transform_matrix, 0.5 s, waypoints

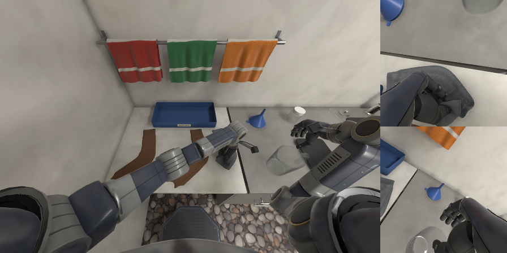R 379 -431 551, 0 0 -100, 98 -21 0, 41, tips 15 19 124, 21 75 126, 4 75 126, -13 75 122, -28 78 109. L 409 -203 314, -38 36 -85, -62 59 52, 1, tips 13 -36 125, 22 -52 126, 5 -53 127, -13 -48 122, -28 -50 109. Base. Head 0 52. Camera 109 -3 985, 62 0 -79, 0 -100 0
right matrix: 0.209 0.978 0.003 0.379 0.978 -0.209 -0.002 -0.431 -0.002 0.003 -1.000 0.551; gripper: 0.041; thumb: 0.015 0.019 0.124; index: 0.021 0.075 0.126; middle: 0.004 0.075 0.126; ring: -0.013 0.075 0.122; little: -0.028 0.078 0.109
left matrix: -0.692 -0.616 -0.377 0.409 -0.722 0.590 0.362 -0.203 0.000 0.522 -0.853 0.314; gripper: 0.001; thumb: 0.013 -0.036 0.125; index: 0.022 -0.052 0.126; middle: 0.005 -0.053 0.127; ring: -0.013 -0.048 0.122; little: -0.028 -0.050 0.109
base: 0.000 0.000 0.000
head: 0.001 0.906

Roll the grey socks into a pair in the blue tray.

right matrix: 0.209 0.978 0.003 0.379 0.978 -0.209 -0.002 -0.430 -0.002 0.004 -1.000 0.551; thumb: 0.015 0.020 0.124; index: 0.021 0.076 0.126
left matrix: -0.680 -0.667 -0.305 0.416 -0.733 0.613 0.293 -0.208 -0.008 0.423 -0.906 0.308; gripper: 0.048; thumb: 0.015 -0.015 0.124; index: 0.021 -0.077 0.125; middle: 0.004 -0.077 0.125; ring: -0.012 -0.077 0.121; little: -0.027 -0.079 0.109
